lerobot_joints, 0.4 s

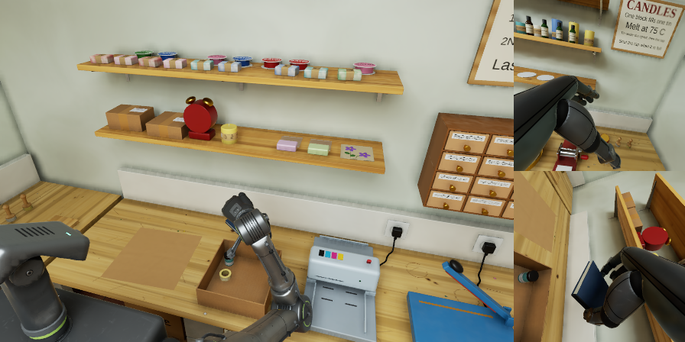R joints 51 23 137 40 -108 -21, 619 -177 291, 69 -10 -72, 42 86 28, 46, tips 19 12 148, 20 98 149, 7 54 75, -12 51 67, -26 50 60. L joints 33 128 120 69 -107 137, 420 644 567, 63 42 -65, 34 -91 -25, 114, tips 18 13 147, 25 -124 148, 5 -124 149, -15 -125 145, -33 -123 122. Torso joints 675. Camera -191 -450 962, 84 24 -50, 27 -96 0
{"right_j1.pos": 50.6, "right_j2.pos": 23.5, "right_j3.pos": 136.7, "right_j4.pos": 40.3, "right_j5.pos": -107.8, "right_j6.pos": -20.5, "right_grip.pos": 40, "right_thumb_x.pos": 19.1, "right_thumb_y.pos": 12.2, "right_thumb_z.pos": 148.2, "right_index_x.pos": 20.1, "right_index_y.pos": 97.9, "right_index_z.pos": 149.2, "right_middle_x.pos": 7.5, "right_middle_y.pos": 53.8, "right_middle_z.pos": 74.7, "right_ring_x.pos": -12.0, "right_ring_y.pos": 50.8, "right_ring_z.pos": 66.8, "right_little_x.pos": -26.2, "right_little_y.pos": 50.0, "right_little_z.pos": 60.5, "left_j1.pos": 33.0, "left_j2.pos": 127.6, "left_j3.pos": 120.4, "left_j4.pos": 68.7, "left_j5.pos": -107.4, "left_j6.pos": 137.2, "left_grip.pos": 100, "left_thumb_x.pos": 17.9, "left_thumb_y.pos": 12.6, "left_thumb_z.pos": 147.0, "left_index_x.pos": 25.1, "left_index_y.pos": -124.1, "left_index_z.pos": 148.4, "left_middle_x.pos": 4.7, "left_middle_y.pos": -124.5, "left_middle_z.pos": 149.1, "left_ring_x.pos": -14.9, "left_ring_y.pos": -125.3, "left_ring_z.pos": 144.7, "left_little_x.pos": -33.4, "left_little_y.pos": -123.0, "left_little_z.pos": 122.4, "t1.pos": 674.9}

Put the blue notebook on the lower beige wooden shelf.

{"right_j1.pos": 60.1, "right_j2.pos": 16.9, "right_j3.pos": 134.7, "right_j4.pos": 19.7, "right_j5.pos": -108.1, "right_j6.pos": -16.4, "right_grip.pos": 26, "right_thumb_x.pos": 22.8, "right_thumb_y.pos": 55.5, "right_thumb_z.pos": 139.0, "right_index_x.pos": 22.9, "right_index_y.pos": 54.2, "right_index_z.pos": 138.0, "right_middle_x.pos": 7.5, "right_middle_y.pos": 53.4, "right_middle_z.pos": 74.9, "right_ring_x.pos": -12.4, "right_ring_y.pos": 50.4, "right_ring_z.pos": 66.2, "right_little_x.pos": -25.4, "right_little_y.pos": 49.2, "right_little_z.pos": 61.3, "left_j1.pos": 33.1, "left_j2.pos": 127.5, "left_j3.pos": 120.5, "left_j4.pos": 68.7, "left_j5.pos": -107.4, "left_j6.pos": 137.2, "left_grip.pos": 100, "left_thumb_x.pos": 17.9, "left_thumb_y.pos": 12.6, "left_thumb_z.pos": 147.0, "left_index_x.pos": 25.1, "left_index_y.pos": -124.1, "left_index_z.pos": 148.4, "left_middle_x.pos": 4.7, "left_middle_y.pos": -124.5, "left_middle_z.pos": 149.1, "left_ring_x.pos": -14.9, "left_ring_y.pos": -125.3, "left_ring_z.pos": 144.7, "left_little_x.pos": -33.4, "left_little_y.pos": -123.0, "left_little_z.pos": 122.4, "t1.pos": 674.9}
